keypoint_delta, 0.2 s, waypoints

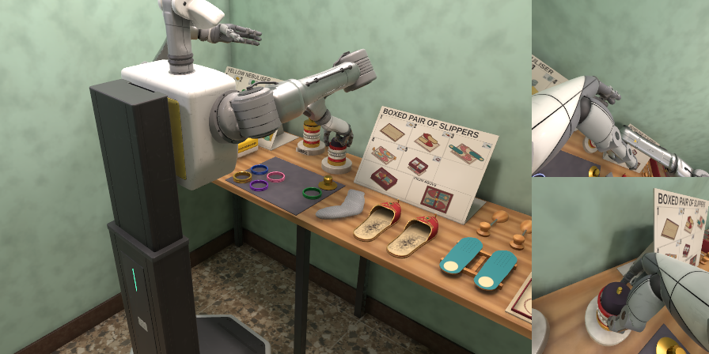R 273 748 1663, 5 93 36, 99 1 -15, 42, tips 12 11 134, 16 90 135, 7 49 68, -11 47 60. L -61 343 1677, 86 16 -48, -47 -13 -87, 104, tips 9 10 133, 25 -112 135, 6 -113 135, -11 -113 131. Base. Camera 857, 0 47 88, 100 1 0

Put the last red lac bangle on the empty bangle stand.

R500500500514500498484500502t500506500i501494500m500500500r500500500 L500500500500500500500500500t500500500 B500500500
